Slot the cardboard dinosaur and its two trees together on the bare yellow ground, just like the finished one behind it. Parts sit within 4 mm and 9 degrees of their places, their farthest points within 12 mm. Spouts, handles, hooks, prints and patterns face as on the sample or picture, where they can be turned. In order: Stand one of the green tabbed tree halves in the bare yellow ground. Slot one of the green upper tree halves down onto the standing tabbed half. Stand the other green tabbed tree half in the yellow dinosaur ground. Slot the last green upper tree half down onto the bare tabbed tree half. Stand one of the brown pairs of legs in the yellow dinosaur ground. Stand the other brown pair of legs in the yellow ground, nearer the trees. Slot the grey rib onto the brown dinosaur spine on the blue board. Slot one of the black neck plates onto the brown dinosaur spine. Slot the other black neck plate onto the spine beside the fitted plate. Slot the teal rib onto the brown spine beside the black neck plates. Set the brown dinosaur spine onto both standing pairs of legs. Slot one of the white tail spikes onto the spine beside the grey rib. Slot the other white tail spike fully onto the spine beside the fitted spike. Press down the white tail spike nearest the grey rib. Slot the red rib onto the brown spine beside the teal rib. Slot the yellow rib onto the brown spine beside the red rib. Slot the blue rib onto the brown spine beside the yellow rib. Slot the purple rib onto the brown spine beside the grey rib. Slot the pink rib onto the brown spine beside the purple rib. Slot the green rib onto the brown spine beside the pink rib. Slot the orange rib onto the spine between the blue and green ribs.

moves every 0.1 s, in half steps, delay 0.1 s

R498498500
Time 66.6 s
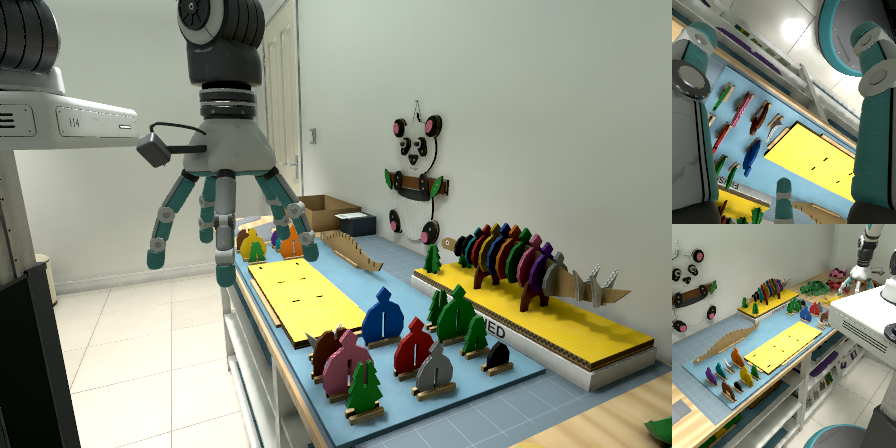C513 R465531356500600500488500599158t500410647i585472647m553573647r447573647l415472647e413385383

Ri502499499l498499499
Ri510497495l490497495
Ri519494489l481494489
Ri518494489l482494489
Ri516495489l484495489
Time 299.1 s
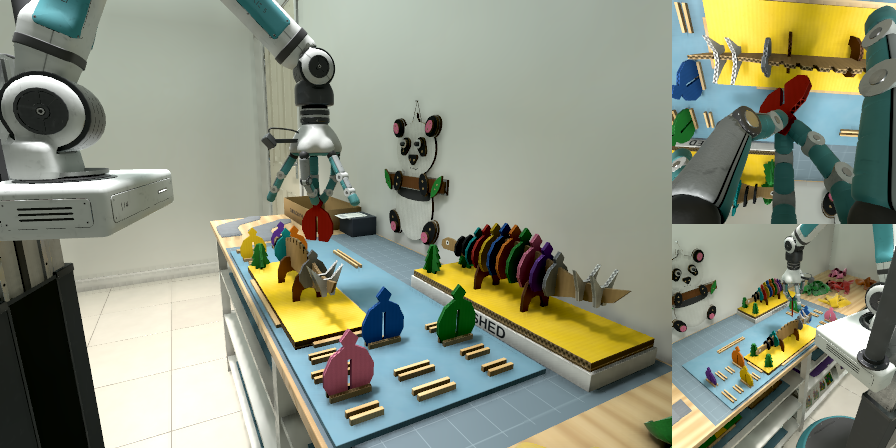C513 R484529442501600499538500592002t500492646i595469643m506508647r494508647l400467640e407404415

R448498572502430502500
R448498574502434500500
R448500574502440500500
R456506563500454500500
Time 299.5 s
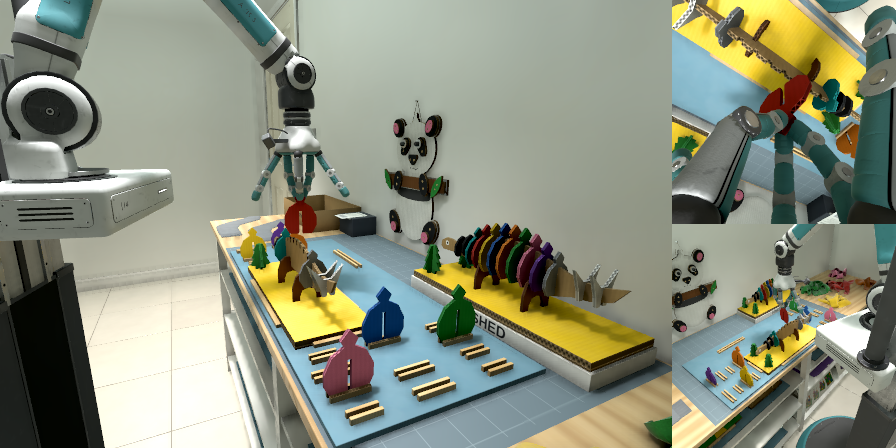C513 R473529459501600500486500599002t500492646i595469643m506508647r494508647l400467640e403403418

R466512549500468500500
R481516529502482500500
R490518508
R496510498
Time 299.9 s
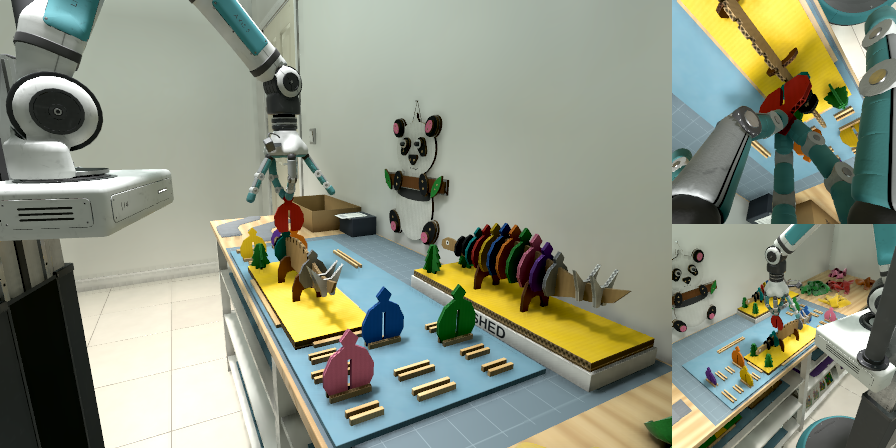C513 R466532470501600500460501592002t500492646i595469643m506508647r494508647l400467640e403404422

R500502498
R500498498
Rr512482486l501501501
hold
hold
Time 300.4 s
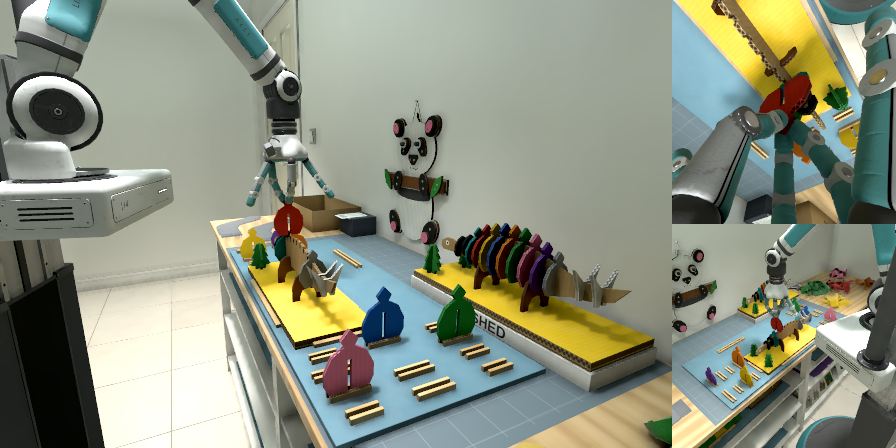C513 R465534470501600500460500592002t500492646i595469643m506508647r494508647l400468640e404404423

hold
R498498496
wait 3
R498500494502500500500
R496500490504500498500
R496502490506500498500
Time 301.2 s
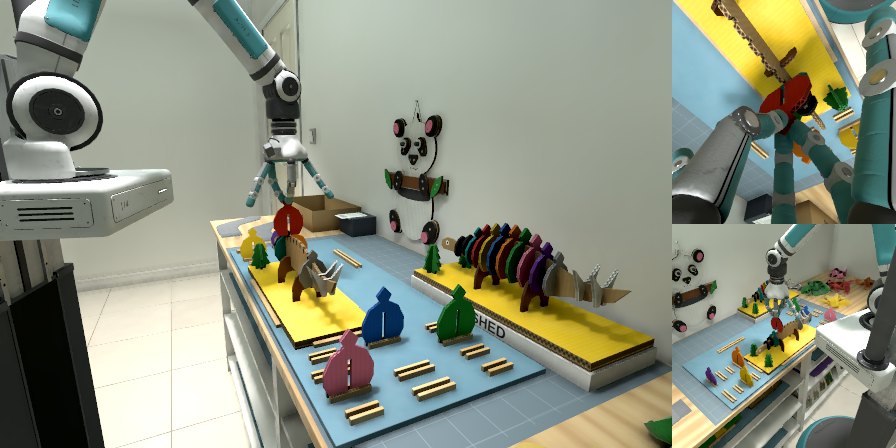C513 R465534470501600501460499592002t500492646i595469643m506508647r494508647l401468640e404404422

R496504494
hold
R500502498
R500504498
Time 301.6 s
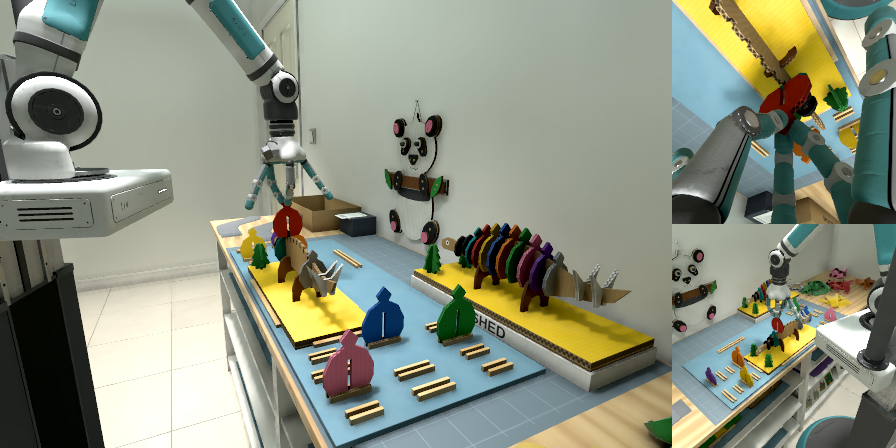C513 R465534469502600503460498592002t500492646i595469643m506508647r494508647l401468640e403404421

R498506498
R498508498
R498510498
R498510498
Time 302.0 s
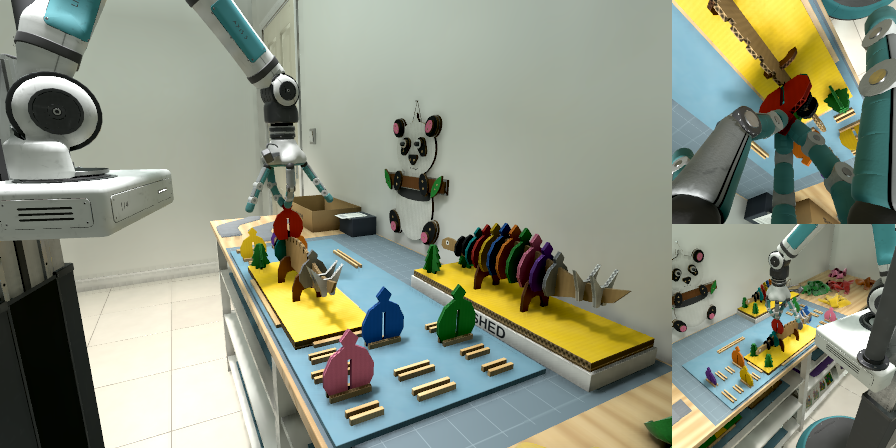C513 R465536469502600503460498592002t500492646i595469643m506508647r494508647l401468640e404404422

R498510498
R500510496
R500512496
R498512498
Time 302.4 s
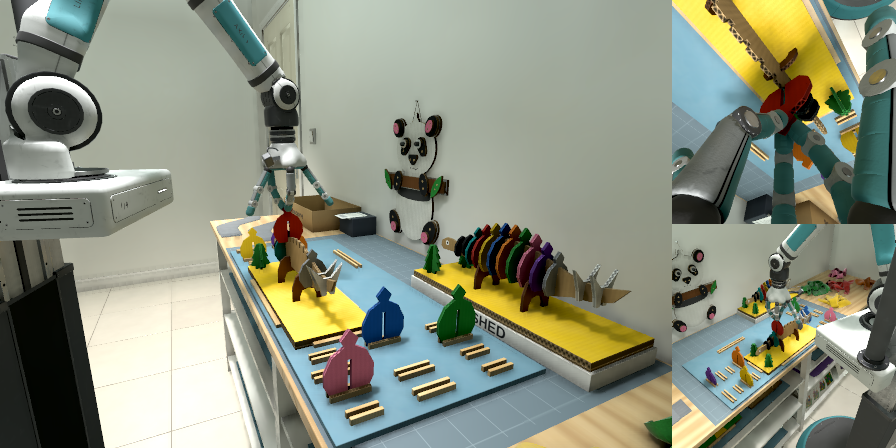C513 R465538469502600503460498592002t500492646i595469643m506508647r494508647l401468640e405405423

R498512498
R500512498
R500514498498500502500
R500512498
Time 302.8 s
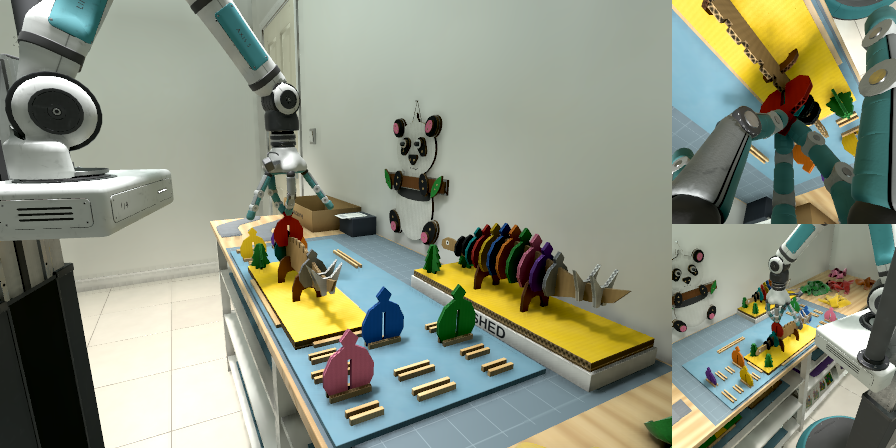C513 R465541469502600503460498592002t500492646i595469643m506508647r494508647l401468640e407405424

R500512498
R500512498500500502500
R500512498
R502512498
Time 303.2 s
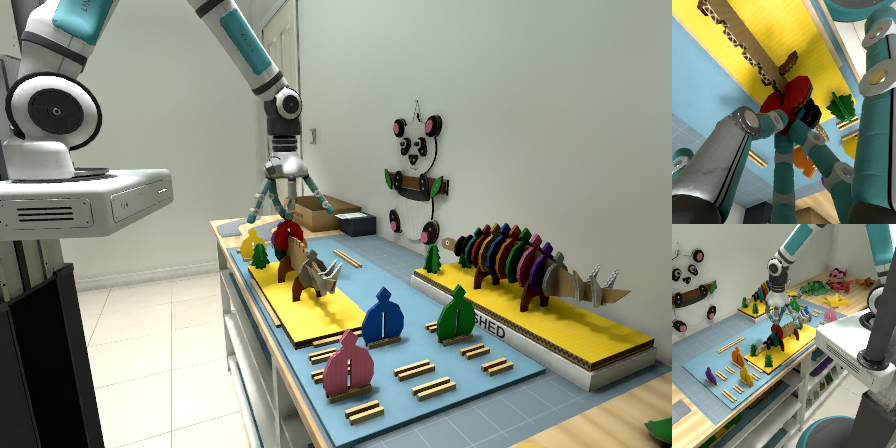C513 R465543469500600502460498592002t500492646i595469643m506508647r494508647l401468640e409407426

R500512498
R500512498498500502500
R500514498
R500514498
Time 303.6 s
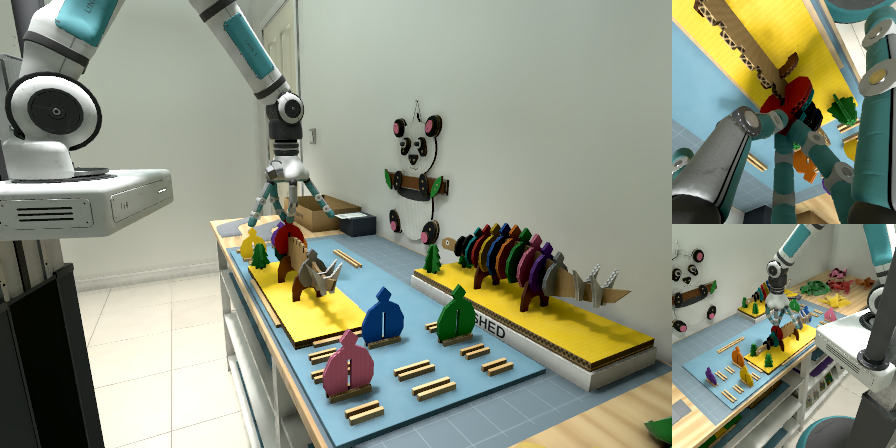C513 R466546469499600502460498592002t500492646i595469643m506508647r494508647l401468640e411408427

R498512498
R498512498
R498512498
R498512496
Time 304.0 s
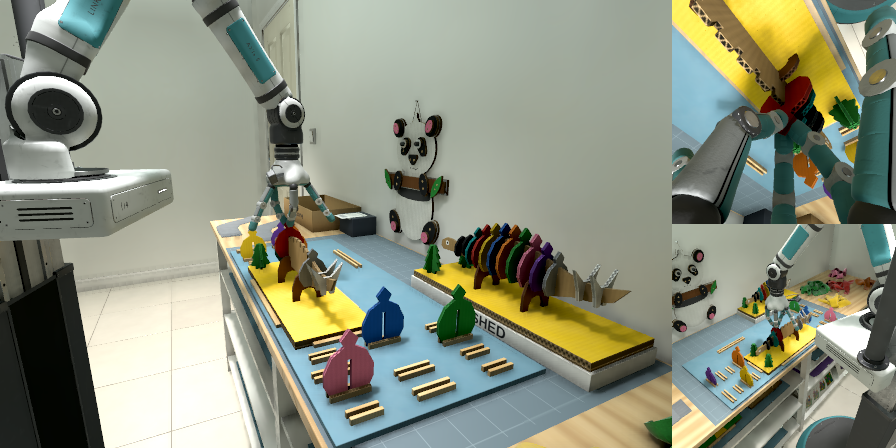C513 R466548470499600502460498592002t500492646i595469643m506508647r494508647l401468640e412409428

R498512496
R498514498
R498514500
R498512498
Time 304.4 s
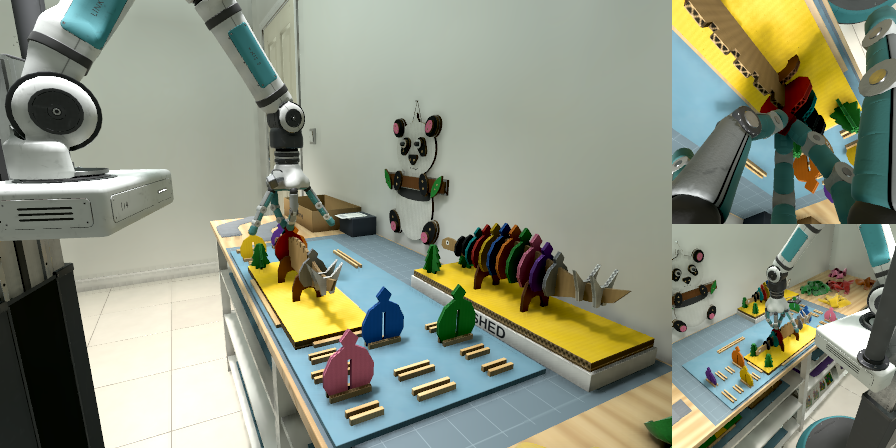C513 R466551470499600502460498592002t500492646i595469643m506508647r494508647l401468640e414409429

R498512498
hold
R498504498
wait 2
R498502496t500516490m492487491r508487491
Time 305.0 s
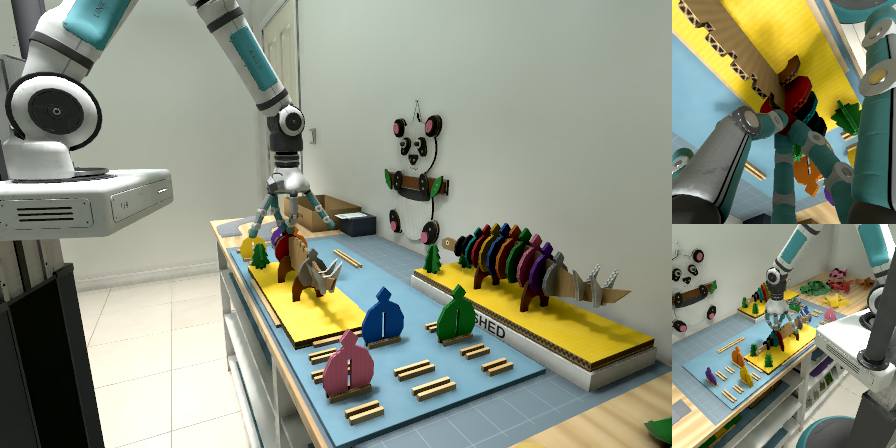C513 R466552470499600502460498592002t500492646i595469643m506508647r494508647l401468640e415410430

R498498496t500505498m498496498r502496498
Rt500499500m500501500r500501500
hold
Rt500500499m500500499r500500499
Rt500500499m500500499r500500499
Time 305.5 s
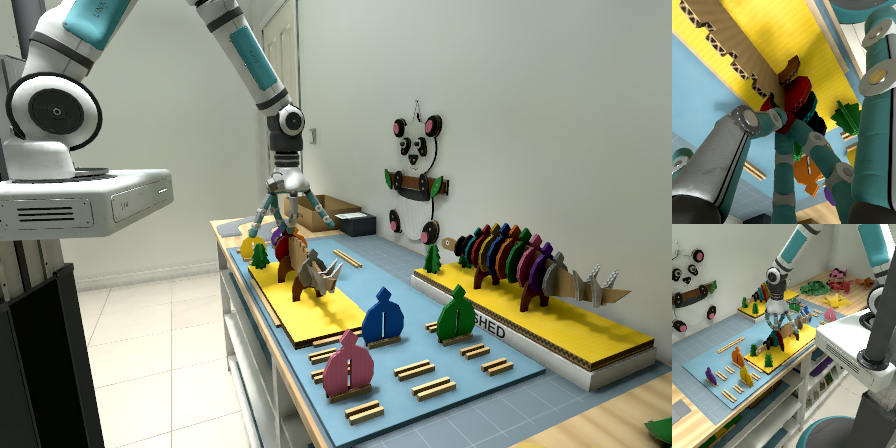C513 R466552470499600501460498592006t500490647i595469643m507510647r493510647l401468640e415410430

Rt500497499m502502499r498502499
Rt500496500r498502500
Rt500496500
R498496498i507498496l495498496
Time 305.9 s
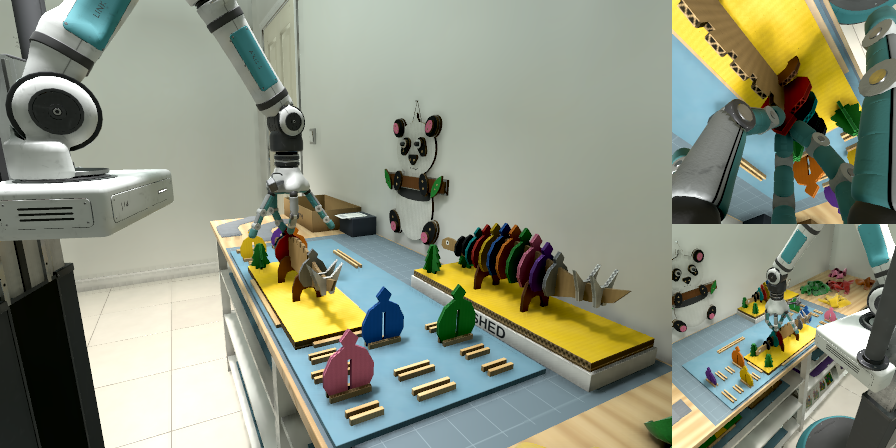C513 R466552470499600501460498592011t500487646i595469643m508511646r492511646l401468640e415410430

R498488498i510497493l491497493
R498478498i513496491l493497494
R496464502i511496491l495498496
R490458510i508497493l495498495
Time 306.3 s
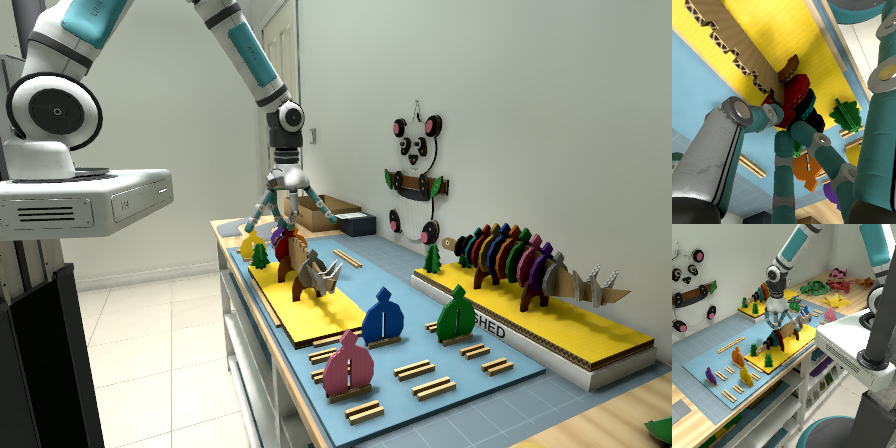C513 R465549470499600501460498592013t500485646i605466636m509512646r491512647l394466636e413409429

R477468529i505498495l494498494
R464486549i503499497l496499496
R452502568l493498494
R446514578
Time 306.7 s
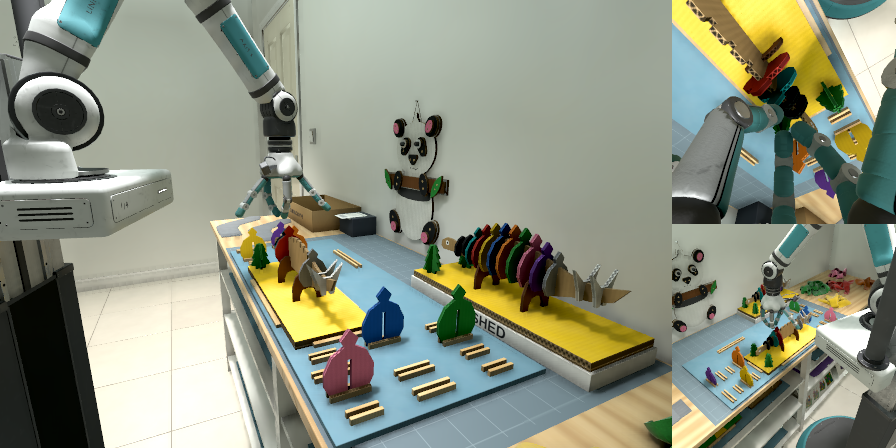C513 R460544478499600501460499592013t500485646i612464630m509512646r491512647l392465634e408407429

R443520580500500498500l496499496
R441522580l497499497
R441522580
R441522580
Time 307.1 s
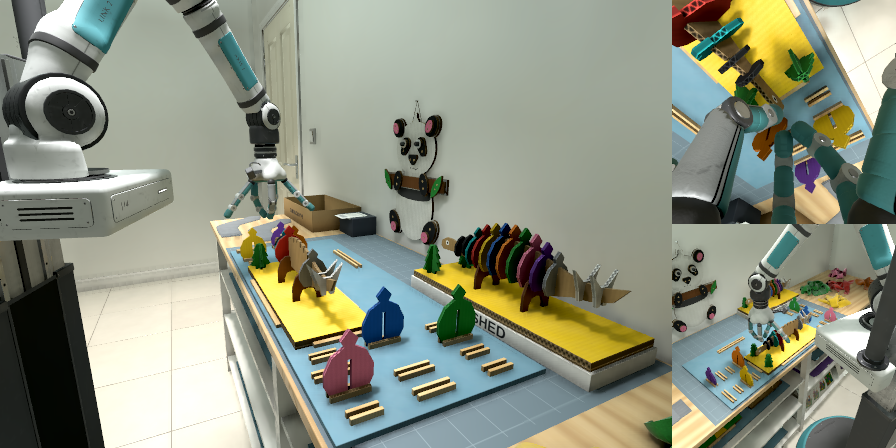C513 R447548497500600500460500592013t500485646i612463630m509512646r491512647l389464631e407410439

R443522580500500502500
R444522578
R452520568500498500500
R462518553
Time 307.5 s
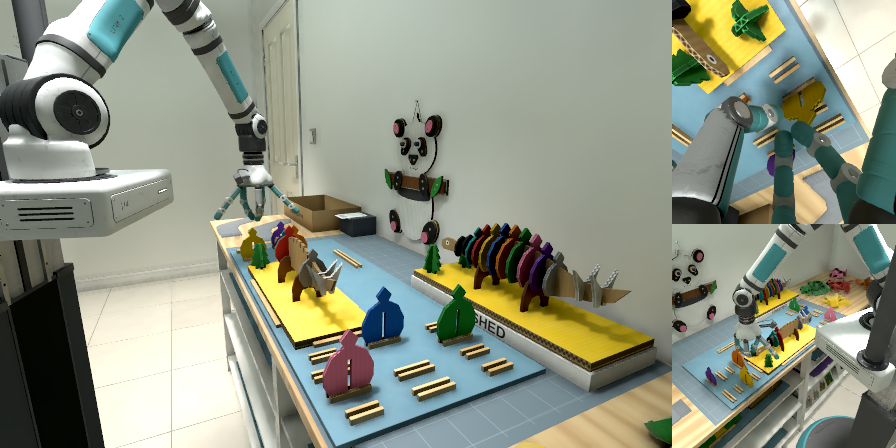C513 R435554514500600499460500592013t500485646i612463630m509512646r491512647l388464630e405416450

R475518531502500500500
R488516512
R496508502
hold
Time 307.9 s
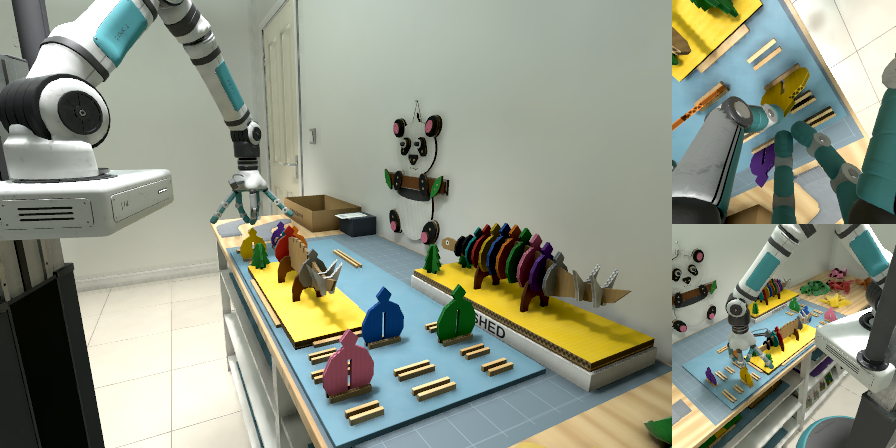C513 R430558521500600500460500591013t500485646i612463630m509512646r491512647l388464630e403420457

hold
R500504498
R500512498
R500518498
R500520498
